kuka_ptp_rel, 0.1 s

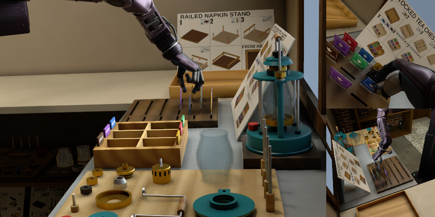R joints 87 58 -120 99 43 -59 101, 509 -326 915, -5 3 -100, 80 -60 -6, 16, tips 13 25 104, 20 53 106, 6 54 105, -9 34 56, -18 33 50. Torso joints 754. Base. Camera -390 -1686 1263, 49 84 -24, 85 -52 -6

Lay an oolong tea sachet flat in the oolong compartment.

PTP_REL {A1 -0.90, A2 -0.43, A3 0.06, A4 -0.89, A5 -0.50, A6 0.65, A7 0.37}
GRIP(6.3)
SET_index({index_x 0.1, index_y -1.9, index_z 0.1})
SET_middle({middle_x -1.0, middle_y -0.8, middle_z 0.1})
